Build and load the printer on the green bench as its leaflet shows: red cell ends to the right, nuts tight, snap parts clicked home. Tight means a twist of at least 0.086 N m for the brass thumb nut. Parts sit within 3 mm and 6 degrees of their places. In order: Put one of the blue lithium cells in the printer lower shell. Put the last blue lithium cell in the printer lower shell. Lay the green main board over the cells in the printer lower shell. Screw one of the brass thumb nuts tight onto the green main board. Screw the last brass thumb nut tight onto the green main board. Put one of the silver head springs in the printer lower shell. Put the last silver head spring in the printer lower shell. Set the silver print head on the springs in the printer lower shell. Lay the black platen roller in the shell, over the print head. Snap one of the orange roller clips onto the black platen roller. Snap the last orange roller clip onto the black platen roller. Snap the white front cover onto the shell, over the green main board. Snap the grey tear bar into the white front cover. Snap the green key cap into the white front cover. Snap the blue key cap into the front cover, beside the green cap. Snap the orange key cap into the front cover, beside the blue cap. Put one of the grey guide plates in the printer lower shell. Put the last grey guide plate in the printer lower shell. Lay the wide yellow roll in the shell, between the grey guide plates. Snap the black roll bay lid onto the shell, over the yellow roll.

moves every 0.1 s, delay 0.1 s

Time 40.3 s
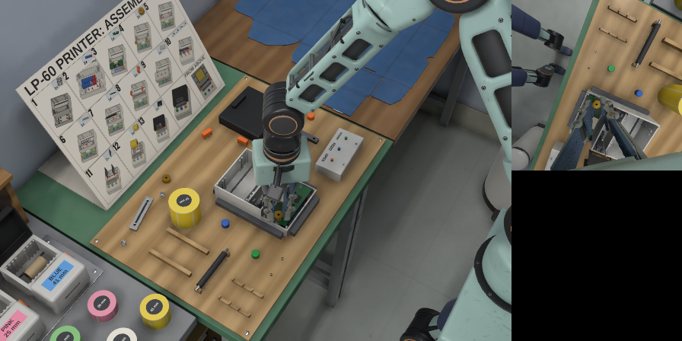C552 R508762427500600500400500500017e559621418

R500501500500559499500
R499501500500558499500
R499501500500559500500
R499501500500558500500
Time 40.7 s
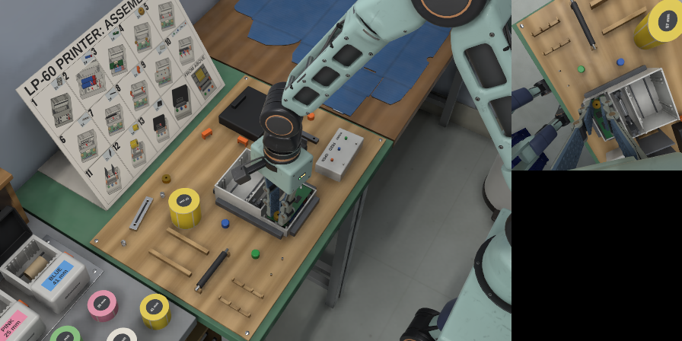C552 R508762427501600500437500578017e554619411

R499501500500557499500
R499501500500557499500
R499501500500558500500
R499501500500559500500
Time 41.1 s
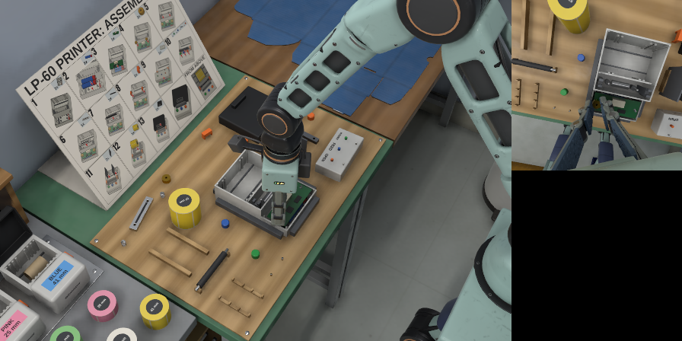C552 R508762427501600500520500598017e550618403

R499501500500558500500
R499501500500557500500
R500501500500558499500
R500501500500558499500
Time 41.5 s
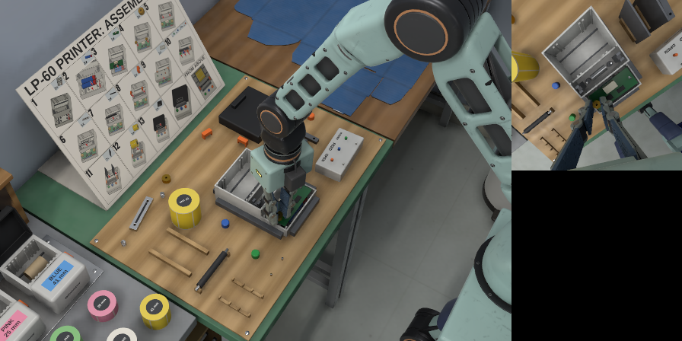C552 R507762427500600500589500546017e545618396

R500501500500558499500
R500501500501559500500
R500501500501558499500
R500501500500557499500
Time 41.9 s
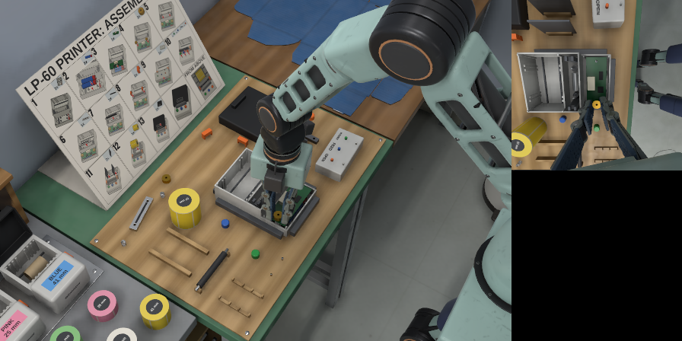C552 R507762427500600500591500459017e541620388

R500501500500558500500
R500501500500556500500
R500501499500537499500
R500501499500514499500
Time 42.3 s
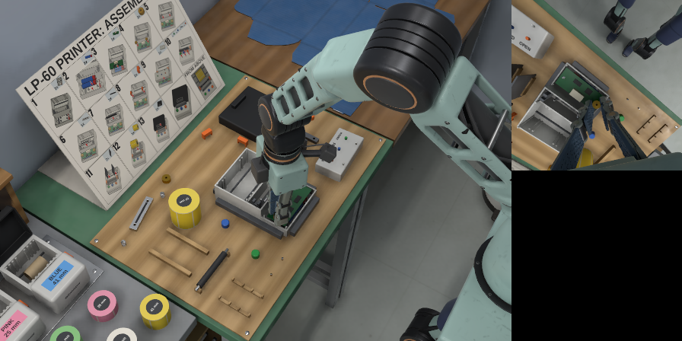C552 R507761427499600500526500404017e536623379

hold
hold
R500501499500499500510
R500501499500500500509
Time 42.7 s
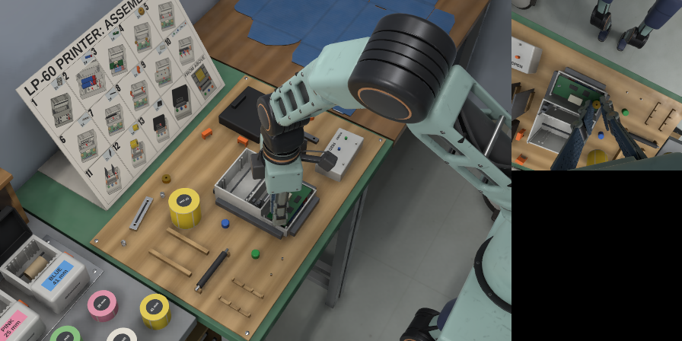C552 R507761427500600500514500401017e535624378

hold
R500500501
R500500501500490500500
R500500500500468500500
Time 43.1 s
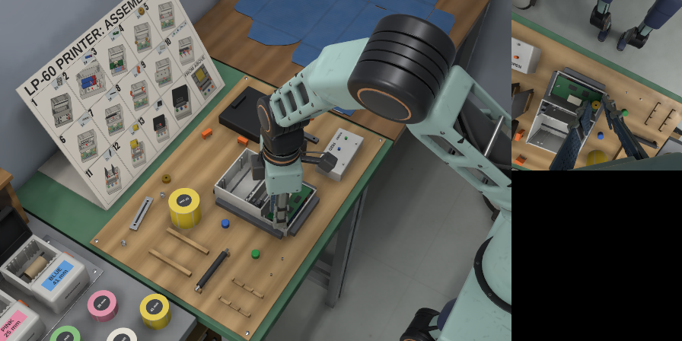C552 R507762427500600500514500401026e535624378

R500500500500450500500
R501499501500443501500
R500499501500441501500
R500500500500442500500
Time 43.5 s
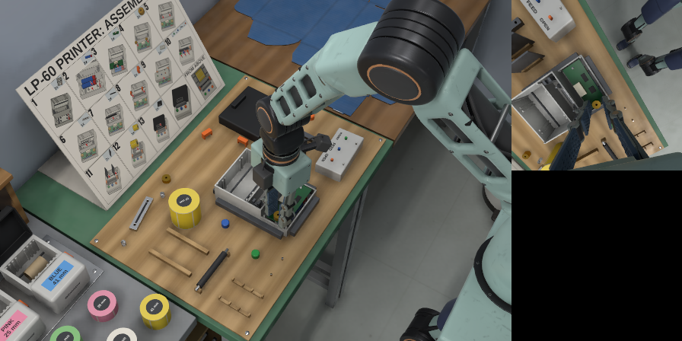C552 R507762427500600500572500430026e539621384

R500500500500443500500
R500500500500442500500
R500499500500443500500
R500499500500443500500
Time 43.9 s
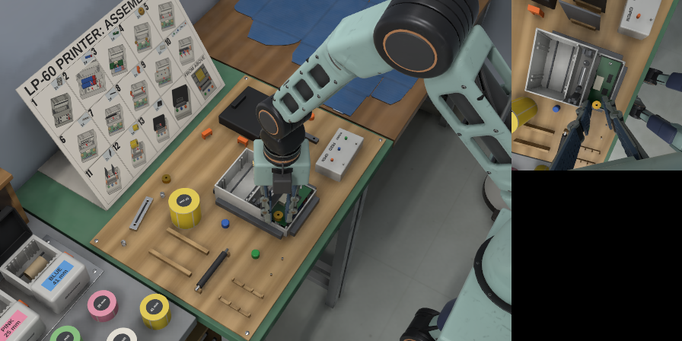C552 R507762427500600501599500513026e543619392

R500500500500442500500
R500501501500443500500
R500500501500443500500
R500500500499443500500
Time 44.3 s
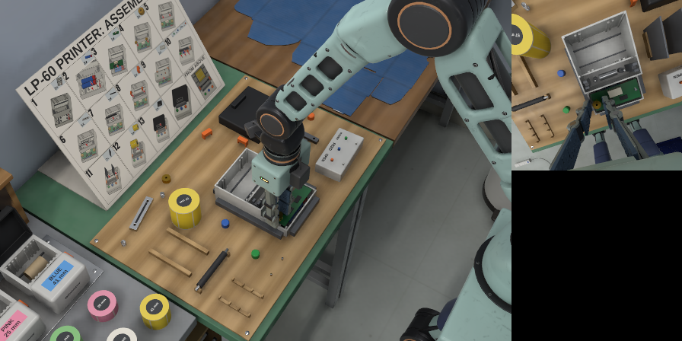C552 R507762427500600501553499585026e548618400

R500500500499443500500
R500500500500442500500
R501500500500442500500e509501513
R501500500500443500500
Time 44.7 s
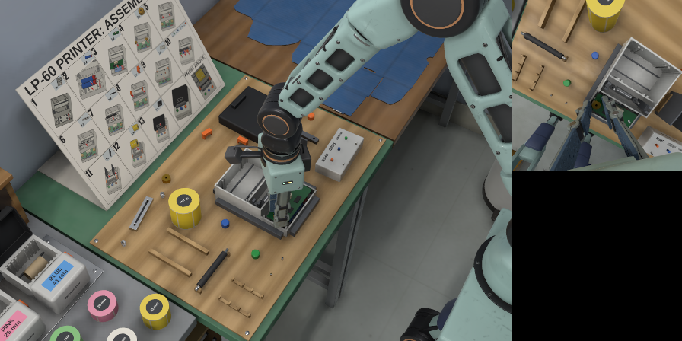C552 R507762427501600500467500594026e552619408

R500500500500442500500
R500500500500443500500
R500500500500442500500
R500501500500442500500
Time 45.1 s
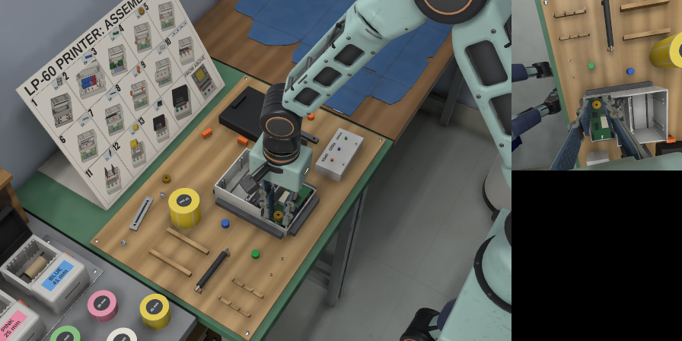C552 R507762427501600501406501535026e557620414

R500501500499451500486
R500500500499474500500
R500500500500493501500
hold
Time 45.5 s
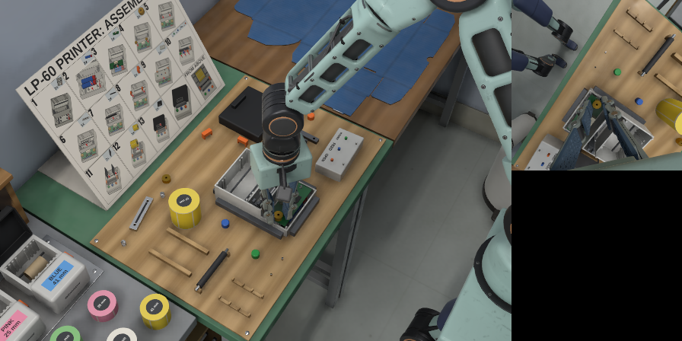C552 R508762427501600500405501469018e560622421

hold
hold
R500500500500509500500
R500500500500532500500
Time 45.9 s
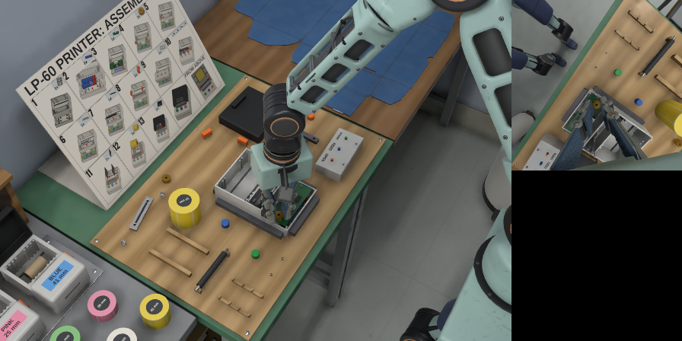C552 R508762427500600501405501468017e561622421

R500500500500551500500
R500500500500558500500
R499500500500558500500
R499500500500558499500
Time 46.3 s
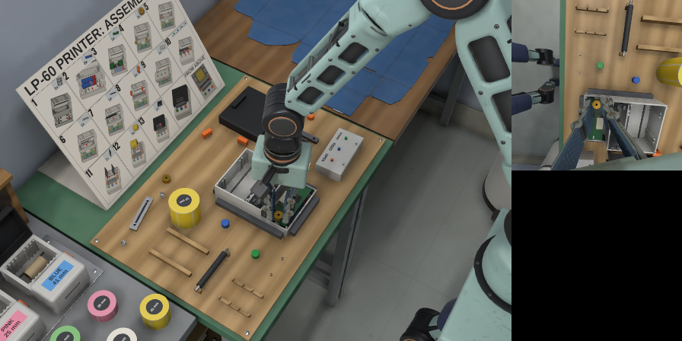C552 R508762427500600500406500533017e557620415

R499500500500557499500
R499500500500558500500
R500500500500558500500
R499500500500557500500
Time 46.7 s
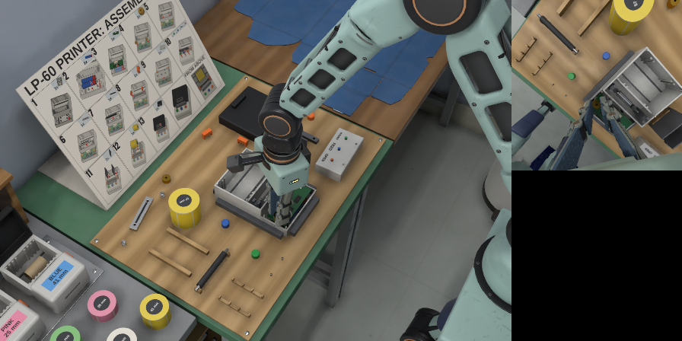C552 R508762427501600500467500594017e552619407

R499500500500558500500
R499500500500558500500
R499500500500559500500
R500500500500558500500
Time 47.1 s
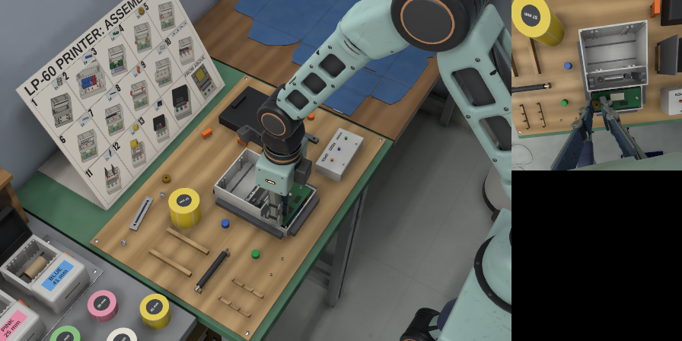C552 R508762427500600500552500585017e548618400

R500500500500558500500
R500500500500557499500
R500500500500557499500
R500500500500557500500
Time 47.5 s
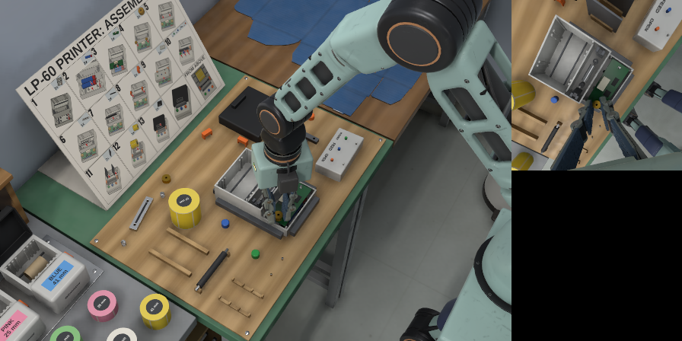C552 R507762427500600500599500513017e543619392

R500500500500558500500
R500500500500558499500
R500501500500557499500
R500501499500557500500
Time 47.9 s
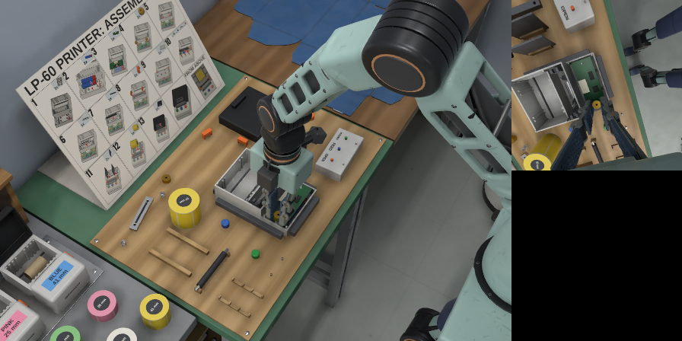C552 R507762427500600500573500431017e538621384

R500501499500549500500
R500501499500527499500
hold
hold
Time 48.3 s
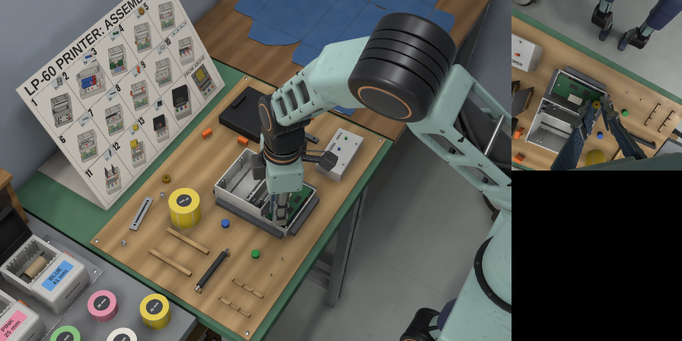C552 R507762427500600500514500401017e535624378

R500500500500499500510
R500500500500500500509
R500500500500500500500
hold
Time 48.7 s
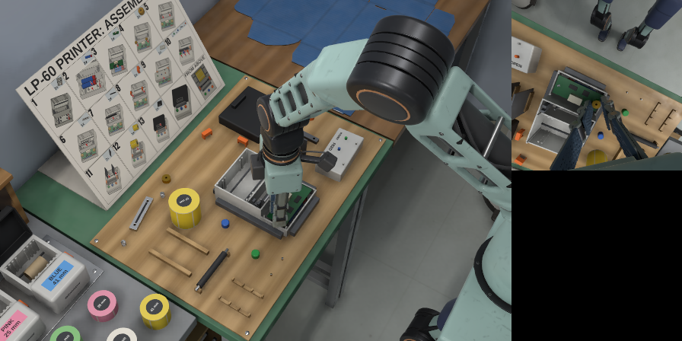C552 R507762427500600500514500401026e534624377

R500500500500498500500
R500500500500480500500
R501500500500457500500
R501500501500445501500
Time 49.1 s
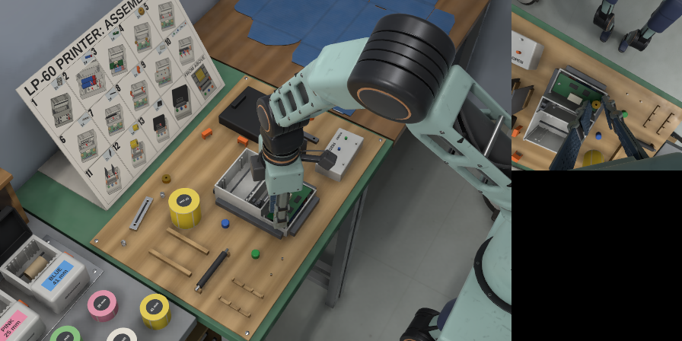C552 R507762426500600500527500404026e535623379

R500500500500441501500
R500500500500442500500
R500499500500443500500
R500500500500441500500
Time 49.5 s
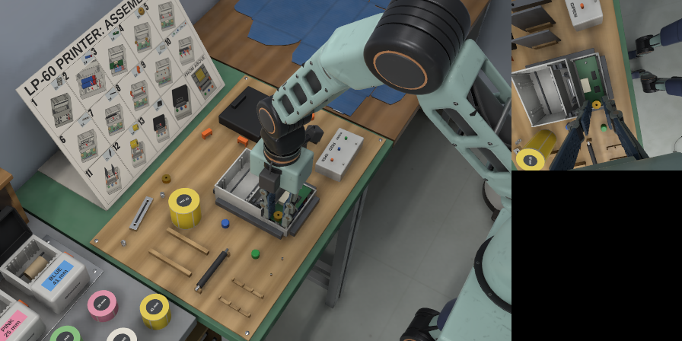C552 R507762427500600500590500457026e540620387

R500500501500442500500
R500500501500442500500
R500500500500442500500
R500500500500443500500
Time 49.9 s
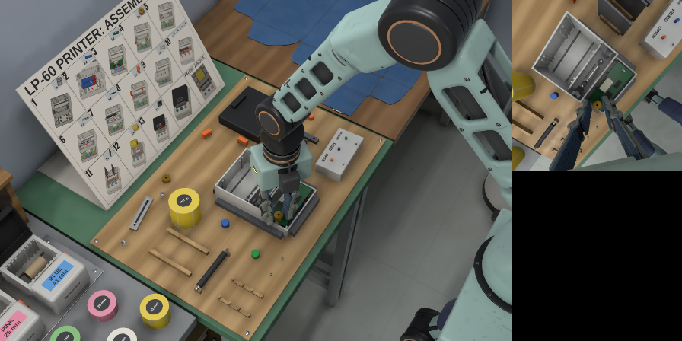C552 R507762427501600501590499544026e545619395

R500500500500443500500
R500500500499443500500
R500500500499442500500
R500500500500442500500
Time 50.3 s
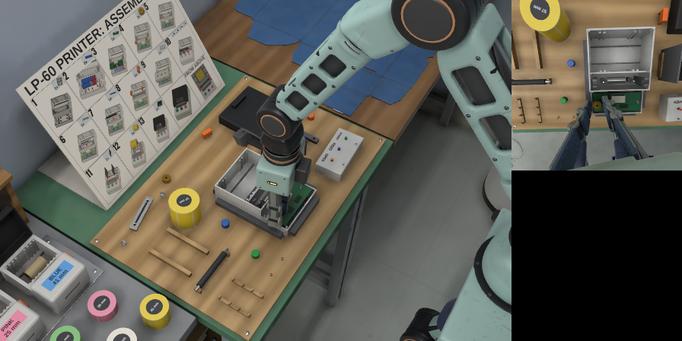C552 R507762427501600500523499597026e549618403

R500500500500443501500
R501500500500442500500
R501500500500442500500
R500500500500443500500
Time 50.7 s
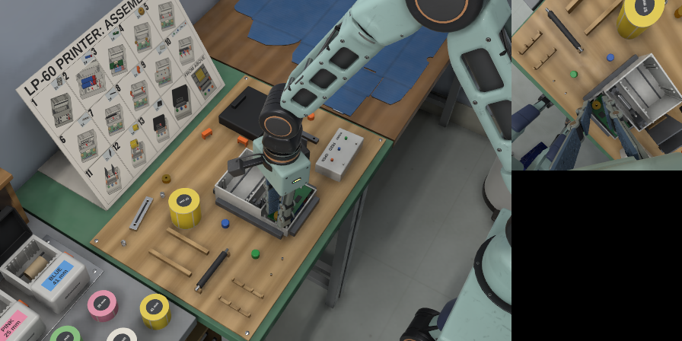C552 R508762427501600501438500579026e554619410

R500500500500443500500
R500500500500442500500
R500500500500445500483e510505515
R500500500500462500500
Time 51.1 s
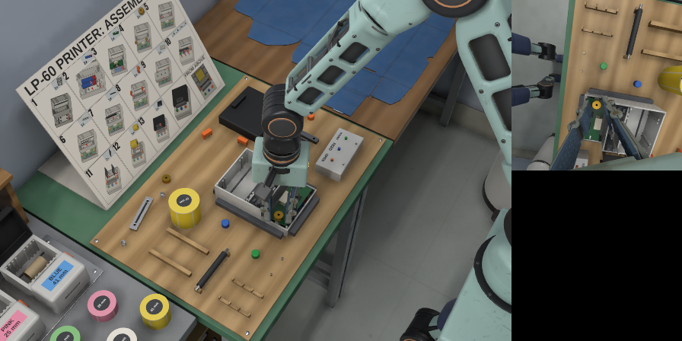C552 R508762427501600501400501502026e559621418

R500500500500485500500
hold
hold
hold
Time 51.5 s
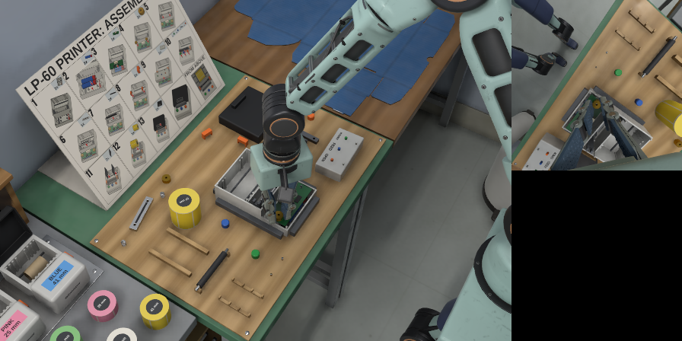C552 R508762427501600501405501468017e560622421

R500500500499502500500
R500500500499520500500
R500500500500542500500
R500500500501553500500
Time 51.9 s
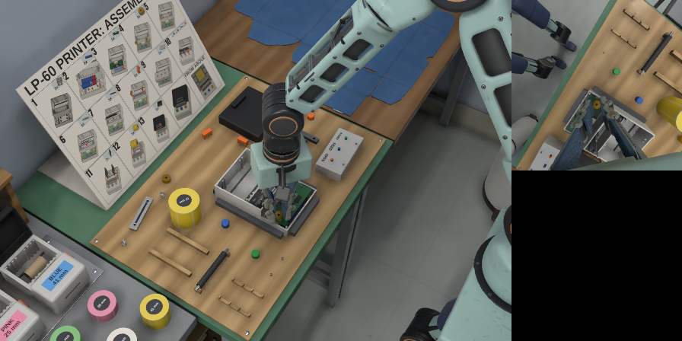C552 R508762427501600500402501481017e560622420

R500500500500556500500
R500501500500557500500
R500501500500557500500
R500501500500557499500
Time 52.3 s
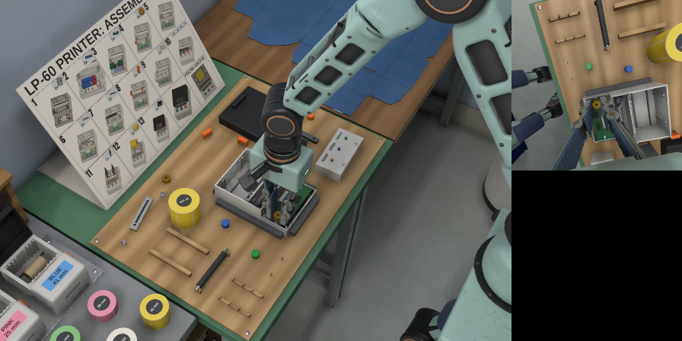C552 R508762427500600500420500560017e556620413

R499501500500556499500
R499501500500557499500
R500501500500556500500
R500501500500557500500
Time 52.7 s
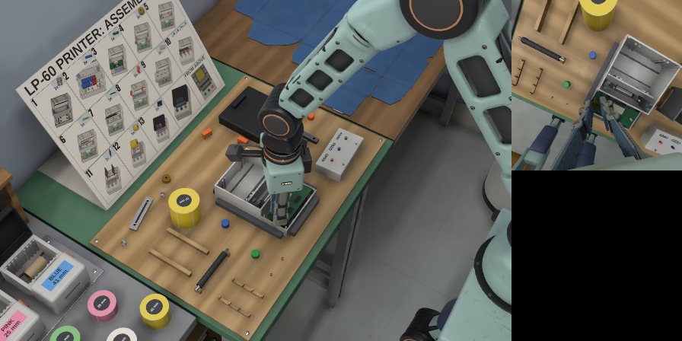C552 R508762427500600500495500600017e551619405

R500501500500556499500
R500501500500557499500
R500501500500557500500
R500501500500556500500
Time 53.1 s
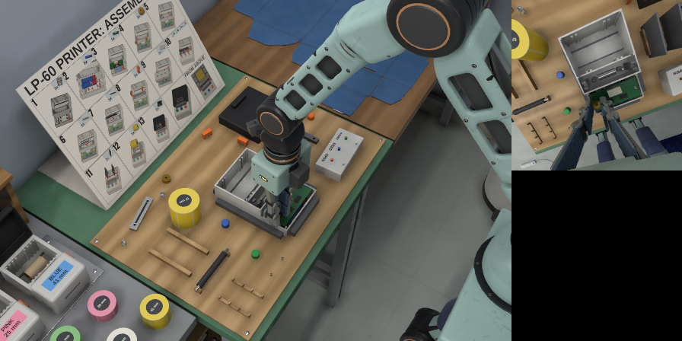C552 R507762427500600500573500568017e546618398

R500501500500557499500
R500501500500557499500
R500501500500554500500
R500501500500536500500
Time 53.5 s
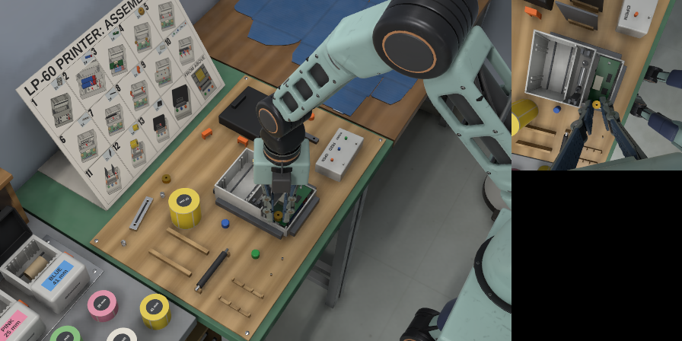C552 R507762427500600500599500487017e542620390

R500501500500514499500
hold
hold
R500501500500509500500
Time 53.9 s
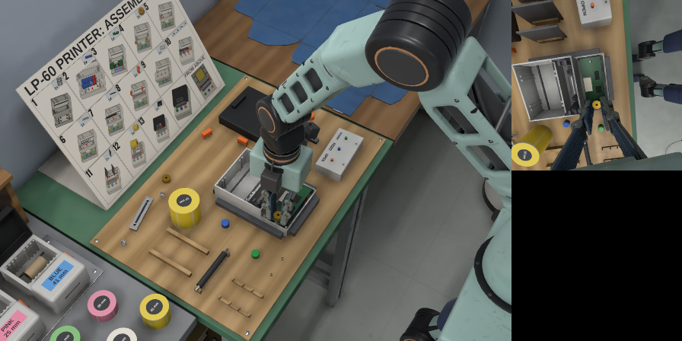C552 R507762427500600500590500456017e540620387

R500501500500518500500
R500501500500521500500
R500501500500522500500
R500501500500522500500
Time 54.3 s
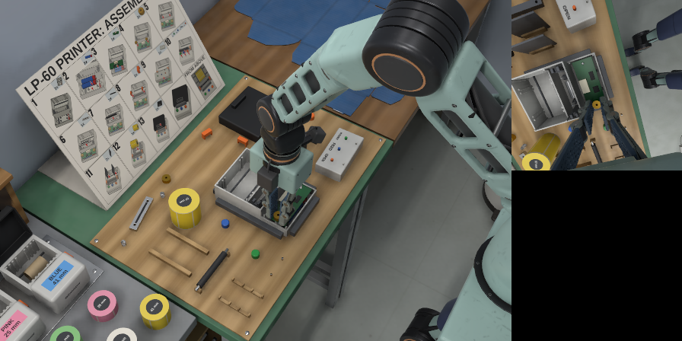C552 R507762427500600500578500438017e539621385

R500501499500521500500
R500501499500522500500
R500501499500522499500
R500501500500522499500
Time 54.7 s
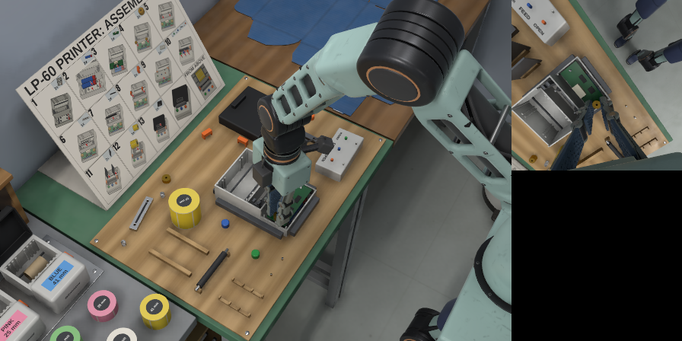C552 R507762427500600500553500415017e537622382

R500501500500521500500
R500501499500515500500
R500501499500510500500
R500501499500508500500
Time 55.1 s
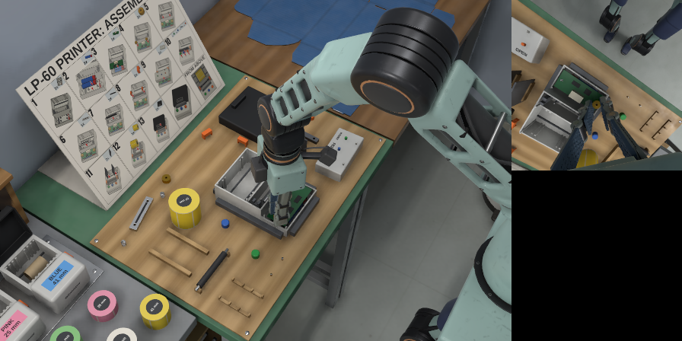C552 R507762427500600500527500404017e535623379

R500501499500508500500
R500501500499507500500
R500501499499507500500
R500501499500508500500
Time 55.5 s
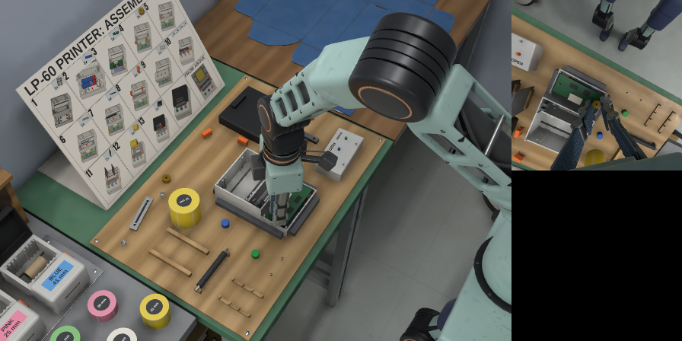C552 R507762427500600500516500401017e535623378

R500501499500508499500
R501501499500507499500
R500501500500507500500
R500501500500507500500
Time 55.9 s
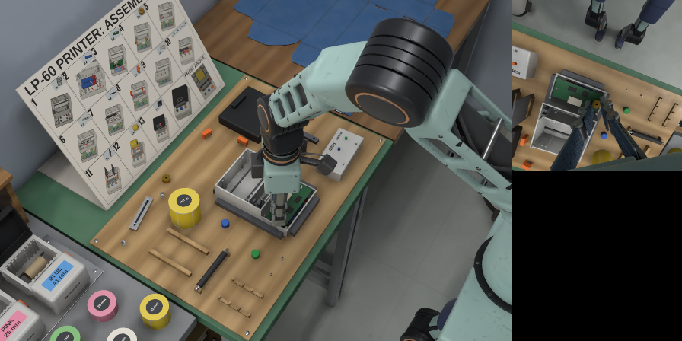C552 R507762427500600501504501400017e534624377

R500501500500508500500
R500501499500514500500
R500501499499518500500
R500500500500494500500
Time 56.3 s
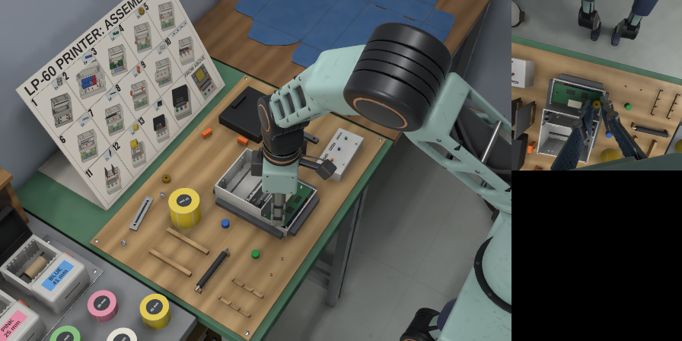C552 R507762427500600501490501401017e533625375

hold
hold
hold
hold
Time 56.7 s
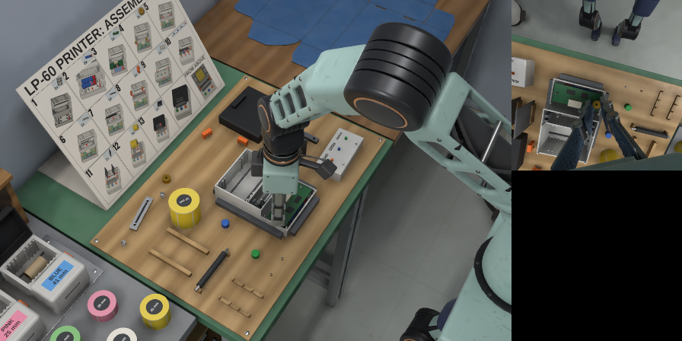C552 R507762427500600501495501400017e534625376

R500500500500500500510
R500500500500500500509
hold
hold
hold
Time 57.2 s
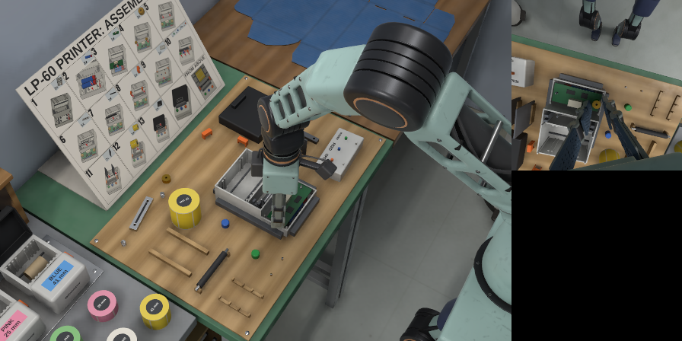C552 R507762427500600501495501400026e534625376

hold
R500491500
R499482501
R493473504500498500500
R484470508500494500500
